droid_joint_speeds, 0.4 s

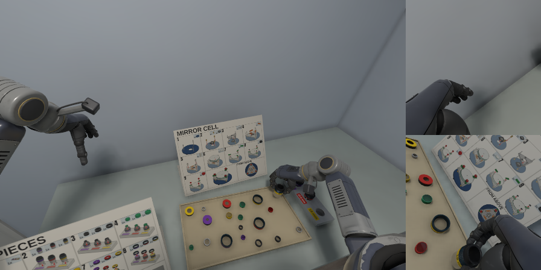R joints 78 41 -57 72 65 -77 -59, 467 -440 74, 0 0 -100, 84 54 0, 30, tips 15 23 124, 24 68 125, 6 68 126, -10 41 57, -21 40 52. L joints 39 77 -52 92 51 -98 34, 568 210 364, 0 0 -100, -100 0 0, 96, tips 15 12 123, 21 -106 124, 4 -106 125, -13 -107 122, -28 -104 102. Torso joints 683. Base. Camera 118 -21 716, 75 -19 -63, -24 -97 0

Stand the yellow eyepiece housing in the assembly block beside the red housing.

[0.25, 0.17, 0.08, 0.09, 0.17, -0.30, -0.08, 0.84, 0.003, 0.016, -0.006, 0.000, -0.006, -0.003, 0.000, -0.006, -0.004, -0.002, 0.004, -0.004, -0.001, 0.002, -0.002, 0.00, -0.01, 0.00, 0.00, 0.00, 0.00, 0.00, 0.00, 0.000, 0.000, 0.000, 0.000, 0.000, 0.000, 0.000, 0.000, 0.000, 0.000, 0.000, 0.000, 0.000, 0.000, 0.000, 0.003, 0.000, 0.000, 0.000]
